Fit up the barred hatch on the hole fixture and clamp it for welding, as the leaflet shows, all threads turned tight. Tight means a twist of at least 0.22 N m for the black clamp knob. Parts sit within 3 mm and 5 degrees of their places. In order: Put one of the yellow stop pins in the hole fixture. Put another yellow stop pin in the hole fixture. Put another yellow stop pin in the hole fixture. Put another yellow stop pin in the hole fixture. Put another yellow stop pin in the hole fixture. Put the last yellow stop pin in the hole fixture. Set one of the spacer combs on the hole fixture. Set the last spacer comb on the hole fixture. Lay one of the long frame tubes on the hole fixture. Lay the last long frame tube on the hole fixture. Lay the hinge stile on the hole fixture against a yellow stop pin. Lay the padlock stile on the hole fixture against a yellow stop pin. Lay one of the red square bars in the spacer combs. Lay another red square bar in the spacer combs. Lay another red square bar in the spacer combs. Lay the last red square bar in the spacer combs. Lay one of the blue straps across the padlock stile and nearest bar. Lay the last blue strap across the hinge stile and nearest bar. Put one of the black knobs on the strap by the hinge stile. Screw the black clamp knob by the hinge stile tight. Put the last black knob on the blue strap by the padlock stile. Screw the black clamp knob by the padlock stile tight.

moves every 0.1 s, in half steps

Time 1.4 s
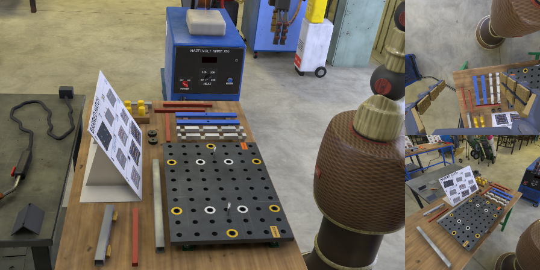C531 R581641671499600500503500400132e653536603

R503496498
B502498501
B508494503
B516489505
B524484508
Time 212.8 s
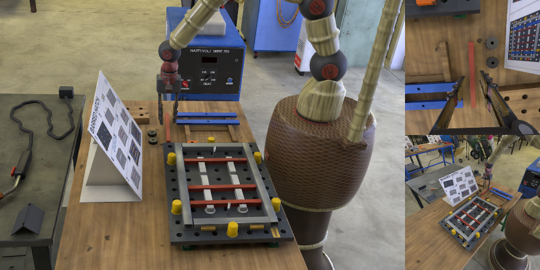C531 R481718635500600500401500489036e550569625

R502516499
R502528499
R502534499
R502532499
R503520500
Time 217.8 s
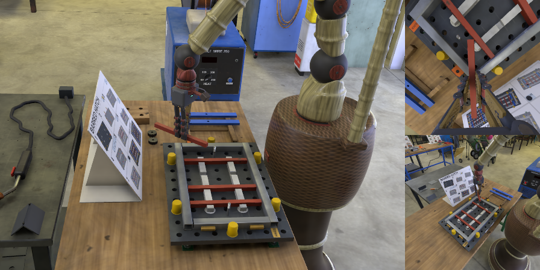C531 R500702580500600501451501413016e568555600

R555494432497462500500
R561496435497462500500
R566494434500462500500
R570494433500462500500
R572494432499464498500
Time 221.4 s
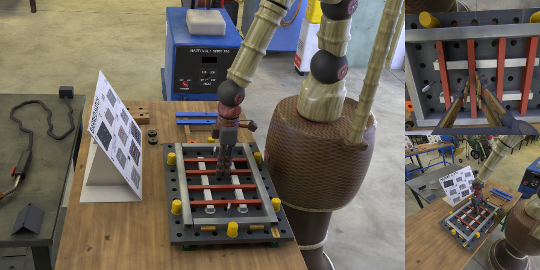C531 R533714547500600500512500401016e579556582

R502502503
hold
hold
R502498503500500500510
R502498503500500500508
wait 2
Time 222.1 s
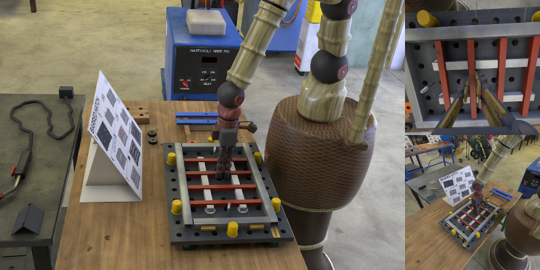C531 R533715547500600500512500401016e578557581

hold
hold
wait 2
R503494500
R503490500
R502478503
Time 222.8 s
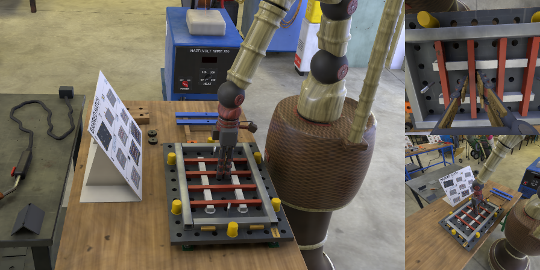C531 R533715547500600500512500401024e579557582

R503462510
R508456531498500501519
R511460561
R518472588500500500500
R520484601
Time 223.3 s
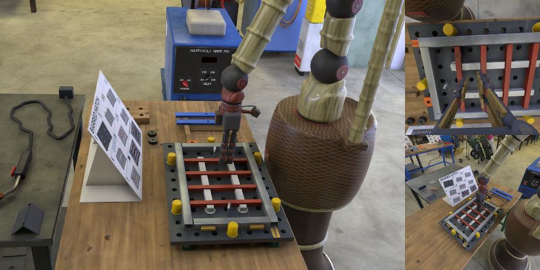C531 R535706559499600498512499401024e587550592

R519494607
R517498608
R515498607
R510498608
R504498610
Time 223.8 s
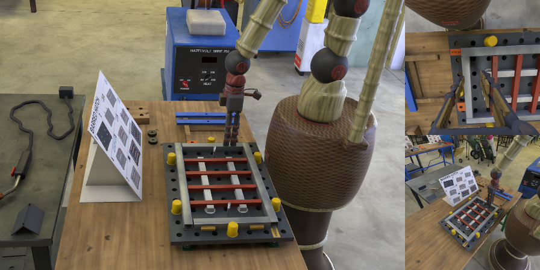C531 R539705588499600498513498401043e592546605

R500498610
R495498611504500499500
R491500609
R486500608
R481498609
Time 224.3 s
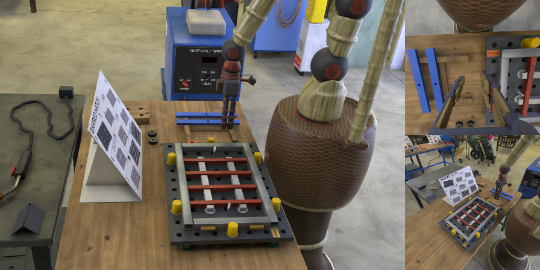C531 R536705617499600498513498401043e591546616

R474496609
R470498607
R465500603
R463500600503498498500
R462502598
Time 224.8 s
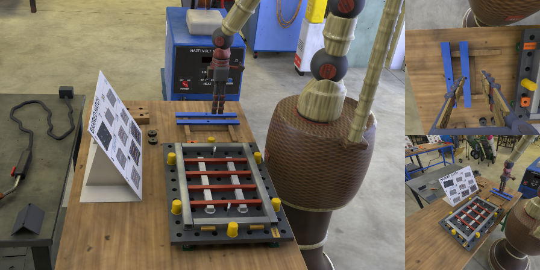C531 R528705645500600499513498401043e584549627

R463510593503500500500
R470520575
R479530554
R488530531
R496520512
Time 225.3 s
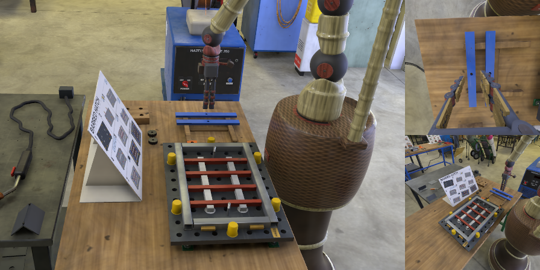C531 R520712663501600499513499401043e574556638

R501508502
hold
hold
hold
hold
hold
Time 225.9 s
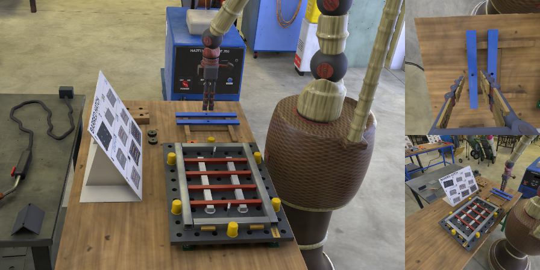C531 R520713663500600500513500401043e573557638

R502496496
hold
R502498496
hold
hold
R502496499
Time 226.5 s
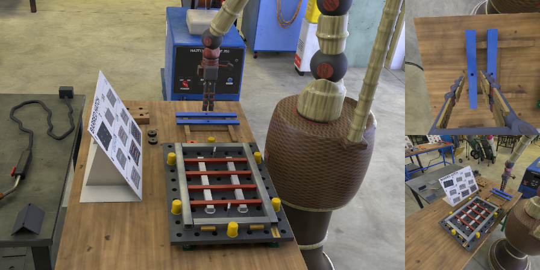C531 R520713663500600500513500401043e573557638

R502498499
R502502499
R503512498
R503526498
R502536499
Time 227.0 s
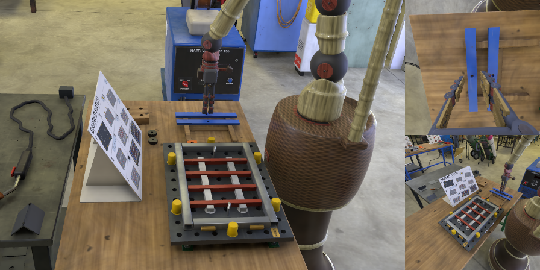C531 R520718663500600500513500401043e571559639

R502538499
R502528499
R502514499
R503504498
hold
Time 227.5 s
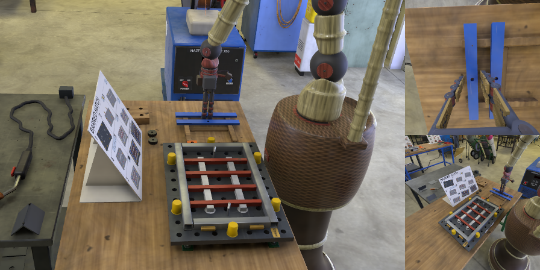C531 R520724663500600500513500401043e567563641

hold
R502496499500500500460
R502496499500500500460
R502498499500500500460
hold
R502496499500500500460
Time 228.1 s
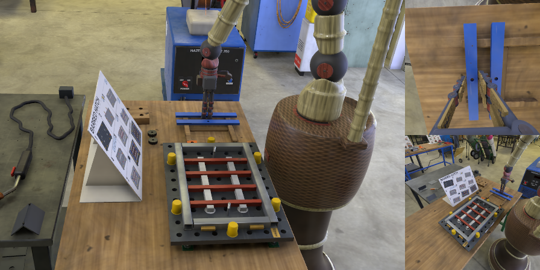C531 R520724663500600500513500401029e567563641

hold
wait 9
R502494499
hold
hold
R503490498
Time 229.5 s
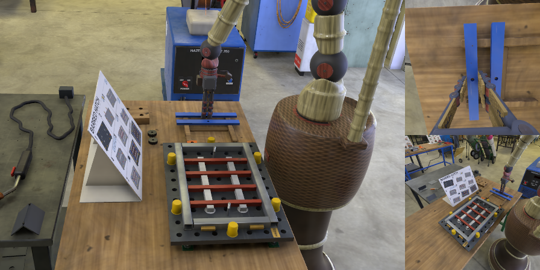C531 R520724663500600500513500401028e567563641

R503482498
R503460498
R503440493
R502418474
R505412452
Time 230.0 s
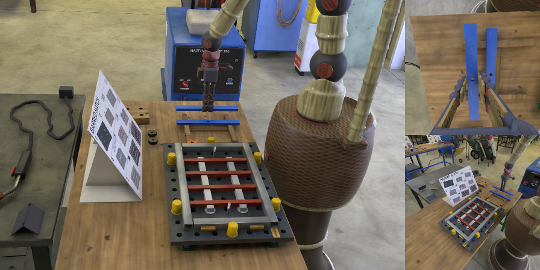C531 R520713661500600500513500401028e574556637

R507426427
R507448409
R507466399
R507478395499500498500
R508486394
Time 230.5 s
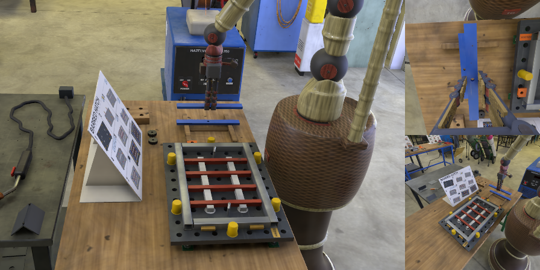C531 R521700636500600501513501401028e584548623

R510492393
R510494393
R510496393
R508494394
R508494397
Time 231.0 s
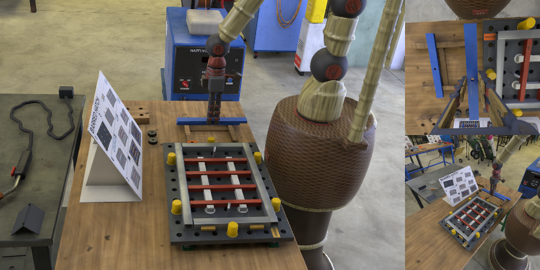C531 R524700607501600501513501401028e586547611

R507496399
R507496402
R507496409
R506496418
R505498435
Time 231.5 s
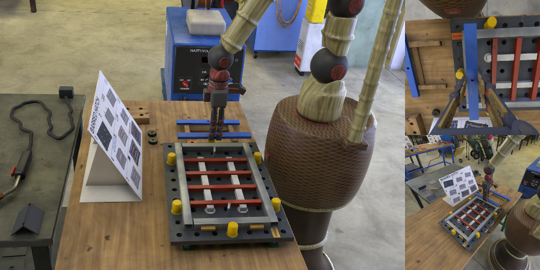C531 R526700581501600501513500401028e586548602

R504498453
R503500476
R503500493
hold
hold
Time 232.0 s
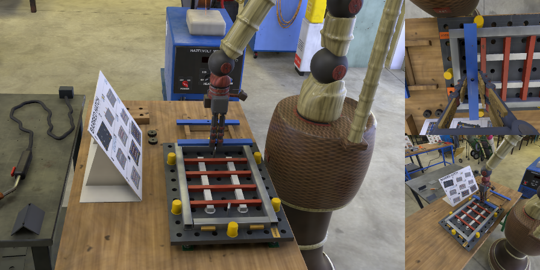C531 R526702574501600499513499401028e584548599

hold
hold
hold
R501496504
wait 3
R502494503
hold
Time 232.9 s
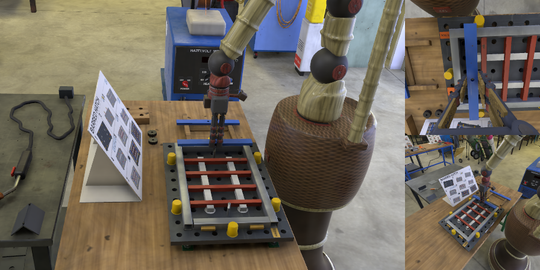C531 R526702575501600499513499401028e584549599

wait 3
R501496502
R502500503
R502506503
R502512503498500501500
R502516503
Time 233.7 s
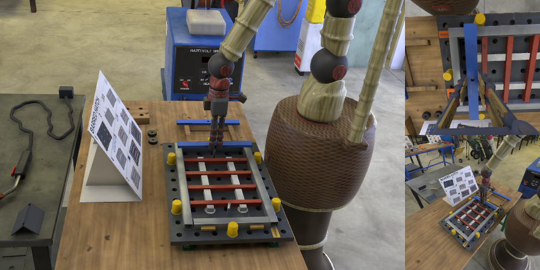C531 R526705575501600499513499401028e582550598

R502518503
R501518502
R503516500
R501508502
R501500502
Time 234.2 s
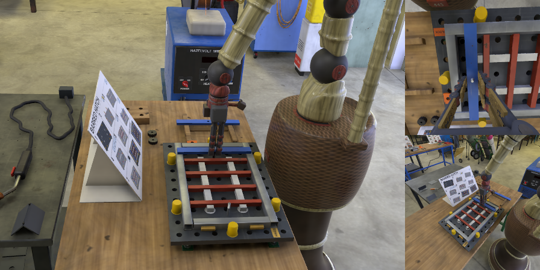C531 R526711575501600499513499401028e578553597

hold
hold
R502498503500500500510
R502498503500500500508
hold
hold
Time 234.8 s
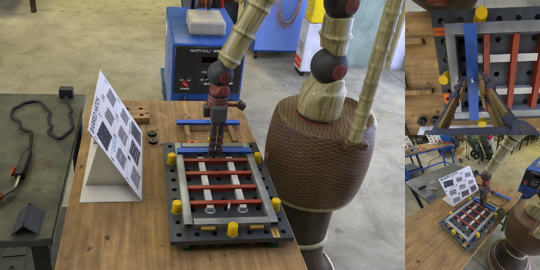C531 R526711575501600499513499401032e578553597

hold
hold
R503496500
R501492502
R501478504
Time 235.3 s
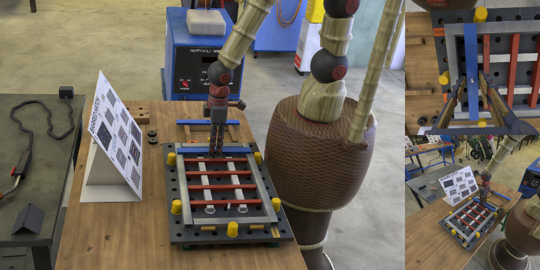C531 R526711575501600499513499401036e578553597

R501462509
R501452529500500500507
R500454559
R497462583
R498474597
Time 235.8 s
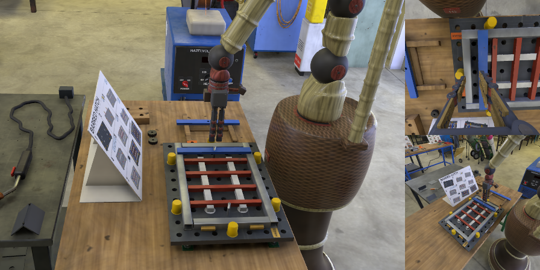C531 R525700586500600499513499401037e586547604

R497486603
R497492603
R497496603503500500500
R497498603
R497500603
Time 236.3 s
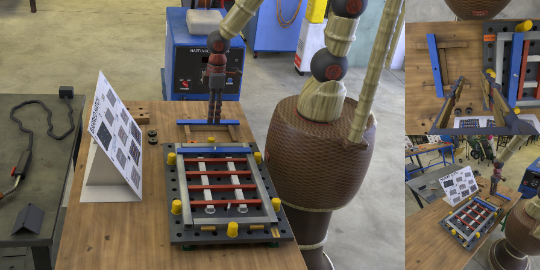C531 R524698614500600498513498401043e588546614

R496502601
R498508597
R497516593
R497526583
R498536573
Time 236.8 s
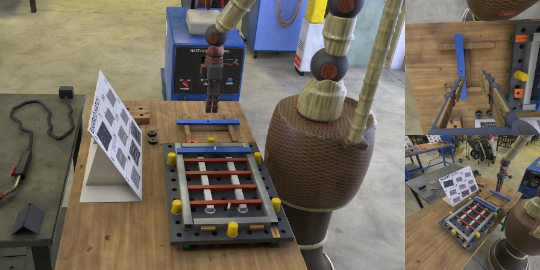C531 R522702639500600498513498401043e583549625

R499544554
R500546532
R502536513
R503522505
R503508500
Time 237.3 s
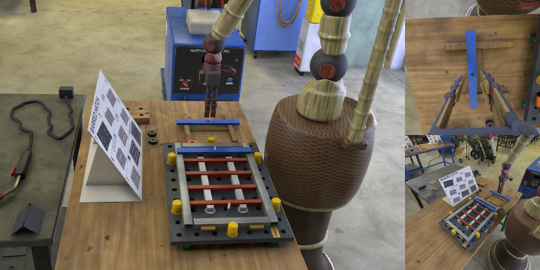C531 R522713648501600499513499401043e575555630

hold
R502496499501500502500
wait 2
R502498499
hold
R500498497
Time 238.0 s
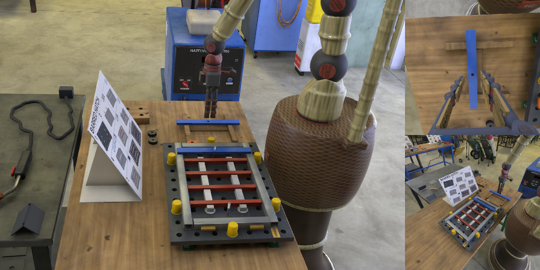C531 R522713648500600500513500401043e575555630

hold
hold
hold
R504500499
R502506499
R502520499
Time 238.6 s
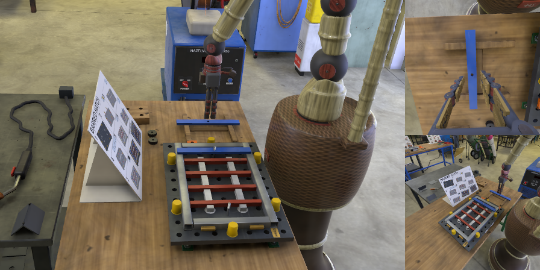C531 R522714647500600500513500401043e574555630

R500532500
R502538499
R502534499
R503522498
R502508499
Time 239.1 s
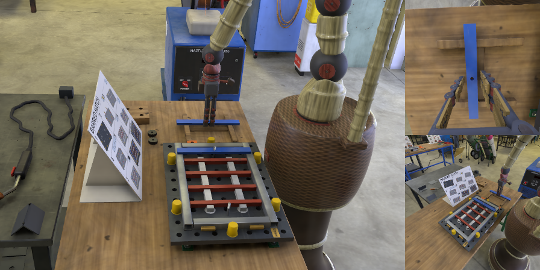C531 R521723647500600500513500401043e568561632

hold
hold
R503498500500500500460
R503498500500500500460
R502498499500500500460
R502496499
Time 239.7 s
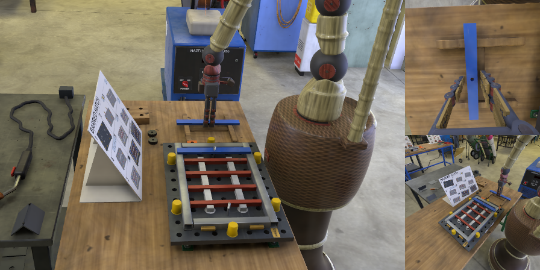C531 R521724647500600500513500401043e567561633

hold
R502496499500500500460
hold
hold
hold
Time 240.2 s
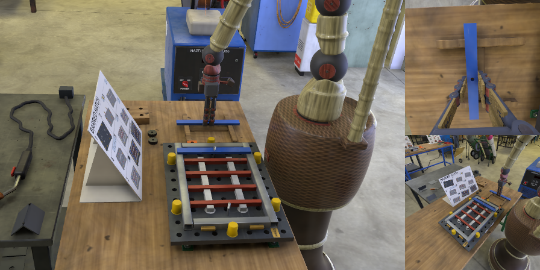C531 R521724647500600500513500401028e567561633

hold
hold
hold
R502494499
R502486499
R503462498
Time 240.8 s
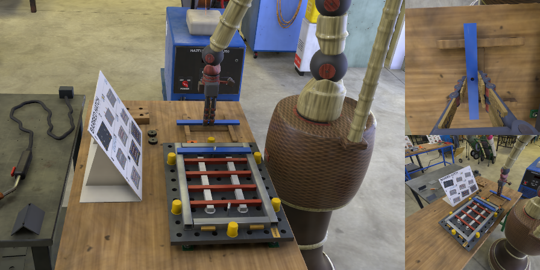C531 R522723647500600500513500401028e568561632

R503438493
R504416475
R507412451
R507426427
R509448408
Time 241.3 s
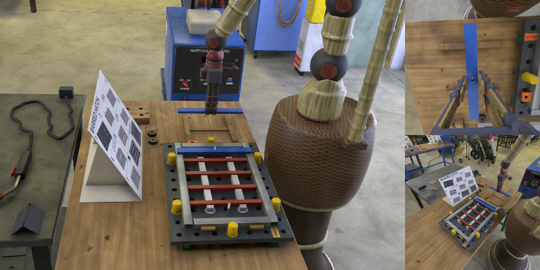C531 R523705637500600500513500401028e582549624

R509466398
R509478395
R513488393
R513492393
R513494393
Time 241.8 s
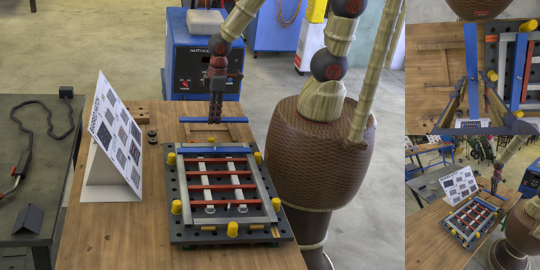C531 R525700609500600501513501401028e588546612

R511496394
R511496394499500498500
R511496394
R511494394
R511494394
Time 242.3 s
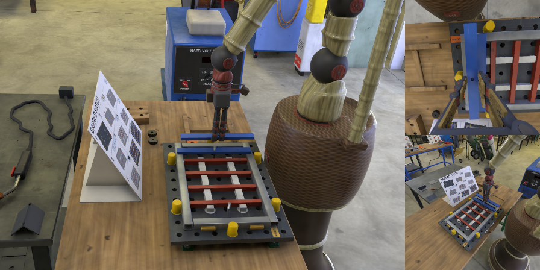C531 R528700579501600502513501401028e587547601

R511494394
R511494394
R509494395
R509494395
R511494394
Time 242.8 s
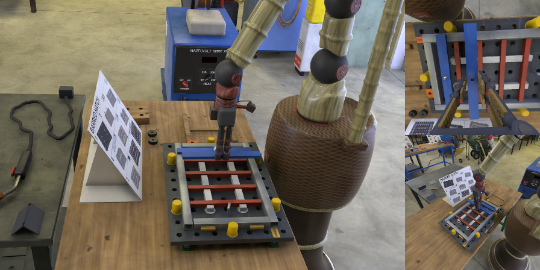C531 R531700550501600501513501401028e586550588

R510494393
R511494394
R509494395
R509494398
R510496403
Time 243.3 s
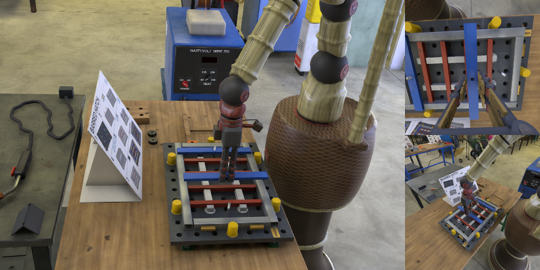C531 R534700521501600501513501401028e584555574

R510496407
R509496415
R506496432
R505498452
R503498476
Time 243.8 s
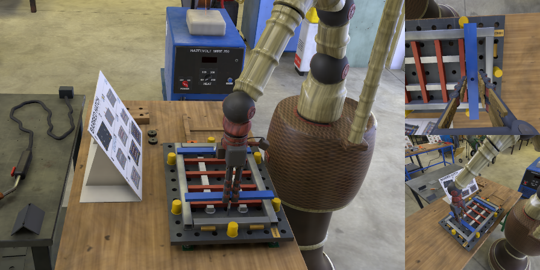C531 R536701501501600501513500401028e583560563

R504498495
hold
R501494502
hold
hold
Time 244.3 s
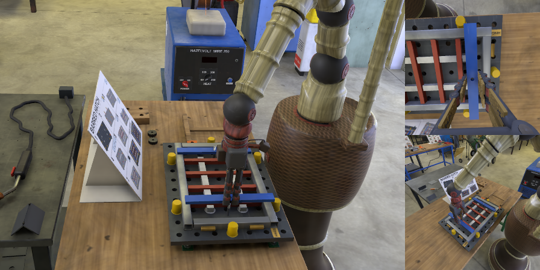C531 R536702500501600500513500401028e582561562

hold
hold
R502490506
hold
hold
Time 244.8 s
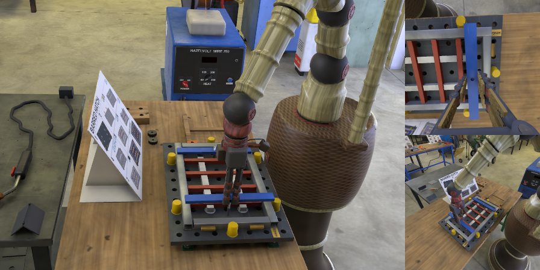C531 R536702500501600500513500401028e582560562

hold
hold
R502492503
hold
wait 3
R501496502
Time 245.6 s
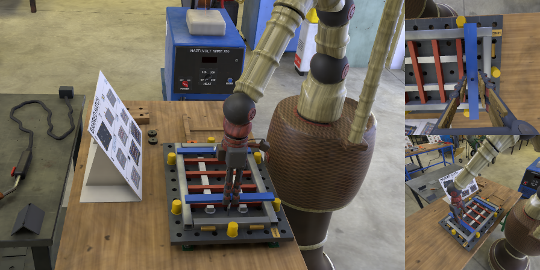C531 R536702500501600500513500401028e582560562

R502500503
R502506503498500501500
R504512502
R504516502498500501500
R502518503
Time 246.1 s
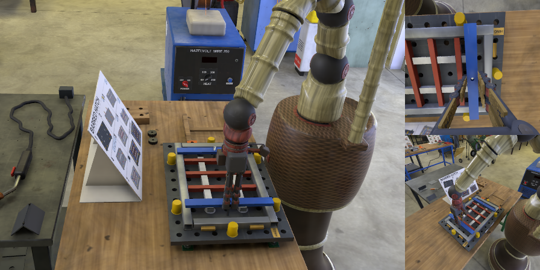C531 R536706500500600499513499401028e582562561

R502516503
R502514503
R501508502
hold
R501494502
hold
R502494503
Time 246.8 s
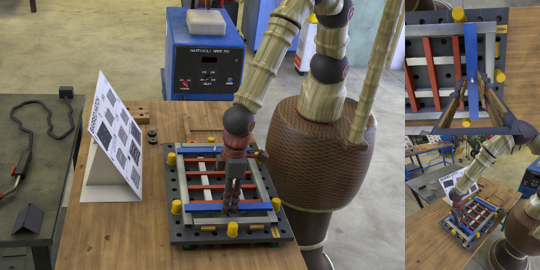C531 R536711500501600499513499401028e580565559

hold
R502496503500500500510
R501496502500500500508
hold
hold
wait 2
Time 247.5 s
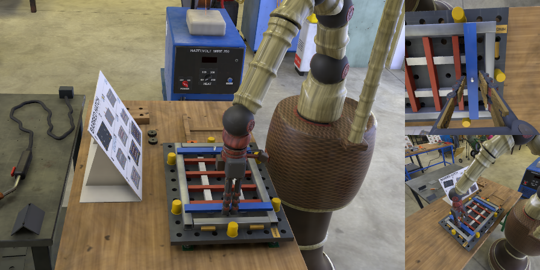C531 R536710500501600499513499401036e580565559

hold
R502492503
R502486503
R500468507500498500500
R494454516500496500512
